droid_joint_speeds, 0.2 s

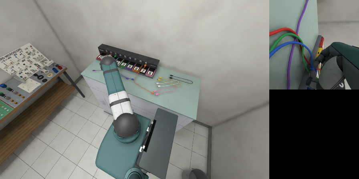R joints 47 73 62 -15 -55, 595 -594 21, 0 -71 -70, 99 -10 10, 2, tips 17 34 107, 19 56 109, 6 45 63. Torso joints 863. Base. Head -66 55. Camera -29 108 784, 23 -52 -82, -91 -41 0

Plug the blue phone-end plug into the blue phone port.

[0.02, 0.04, -0.07, 0.03, -0.01, 1.00, 0.000, 0.000, 0.000, 0.000, 0.000, 0.000, 0.000, 0.000, 0.000, 0.000, 0.000, 0.000, 0.00, 0.00, 0.00]
